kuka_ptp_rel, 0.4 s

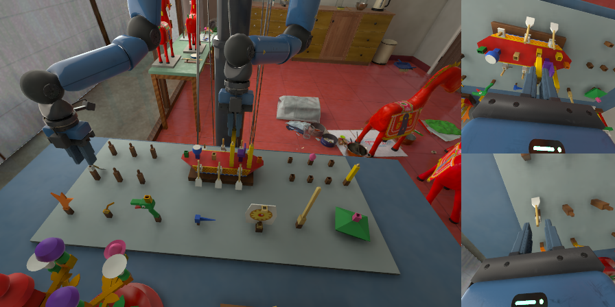R joints 25 11 78 1 -86 -26, 469 -396 106, 4 0 -100, 0 100 0, 28. L joints -36 -9 111 -7 -92 36, 365 41 172, 21 1 -98, -1 100 1, 12. Torso joints 841. Base. Camera 869 53 560, -72 -3 -69, -7 100 4

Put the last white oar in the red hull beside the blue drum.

R: PTP_REL {A1 -0.04, A2 1.06, A3 -6.51, A4 -0.01, A5 5.45, A6 -0.05}
L: PTP_REL {A1 0.07, A2 -0.11, A3 -2.31, A4 0.04, A5 2.41, A6 0.25}
L: GRIP(8.2)
